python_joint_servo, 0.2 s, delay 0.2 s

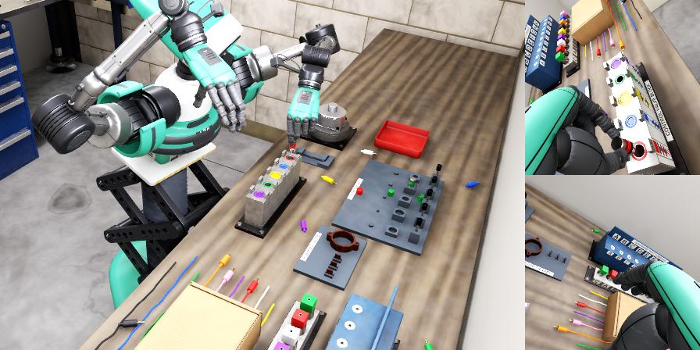R joints 153 59 -80 99 -81 109 -138, 429 -253 1239, 0 0 -100, 100 0 0, 96, tips 15 -12 123, 21 106 124, 4 106 125, -13 107 122, -28 104 102. L joints 135 56 -92 121 117 -64 -1, 416 63 1034, 0 1 -100, -38 93 1, 5, tips 15 -33 124, 16 -60 125, 7 -45 63, -10 -43 56, -22 -42 51. Torso joints 154. Base. Camera 1051 -952 1744, -48 67 -57, 78 62 7
right.servo_j([2.664, 1.021, -1.393, 1.725, -1.406, 1.898, -2.401])
right.gripper.move(0.096)
right.move_thumb(0.015, -0.012, 0.123)
right.move_index(0.021, 0.106, 0.124)
right.move_middle(0.004, 0.106, 0.125)
right.move_ring(-0.013, 0.107, 0.122)
right.move_little(-0.028, 0.104, 0.102)
left.servo_j([2.353, 0.981, -1.611, 2.109, 2.048, -1.121, -0.021])
left.gripper.move(0.005)
left.move_thumb(0.015, -0.033, 0.124)
left.move_index(0.016, -0.060, 0.125)
left.move_middle(0.007, -0.045, 0.063)
left.move_ring(-0.010, -0.043, 0.056)
left.move_little(-0.022, -0.042, 0.051)
torso.move(0.154)
base.move(0.000, 0.000, 0.000)

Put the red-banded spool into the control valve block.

left.servo_j([2.337, 0.989, -1.618, 2.126, 2.033, -1.105, -0.015])
left.gripper.move(0.000)
left.move_thumb(0.016, -0.044, 0.121)
left.move_index(0.017, -0.050, 0.122)
left.move_little(-0.021, -0.041, 0.051)
